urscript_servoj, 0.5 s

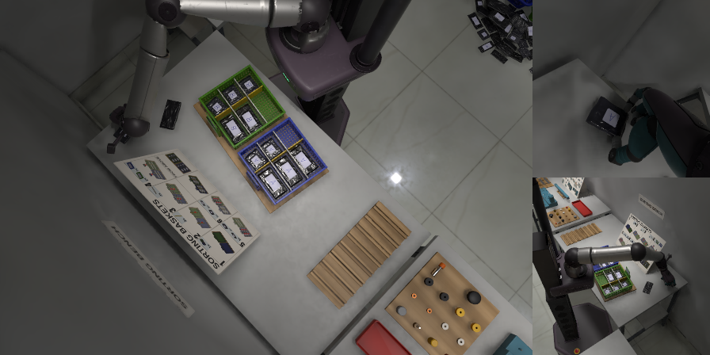R joints 19 78 37 70 84 -60 -60, 678 -81 781, 0 0 -100, 44 -90 0, 30, tips 16 16 109, 16 77 109, 6 45 64, -10 43 57, -21 42 52. Torso joints 733. Base. Camera 418 472 1972, -7 -15 -99, -89 45 0
servoj([0.3400, 1.3645, 0.6476, 1.2145, 1.4661, -1.0442, -1.0459])
rq_move(176)
set_thumb([0.016, 0.016, 0.109])
set_index([0.016, 0.077, 0.109])
set_middle([0.006, 0.045, 0.064])
set_ring([-0.010, 0.043, 0.057])
set_little([-0.021, 0.042, 0.052])
set_torso([0.733])
set_base([0.000, 0.000, 0.0000])

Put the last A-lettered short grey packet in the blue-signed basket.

servoj([0.3689, 1.1103, 0.6645, 1.5914, 1.4222, -1.1139, -1.0329])
rq_move(214)
set_thumb([0.016, 0.025, 0.107])
set_index([0.017, 0.068, 0.106])
set_middle([0.006, 0.045, 0.063])
set_ring([-0.011, 0.042, 0.056])
set_little([-0.021, 0.041, 0.051])
set_base([0.000, 0.000, 0.0003])
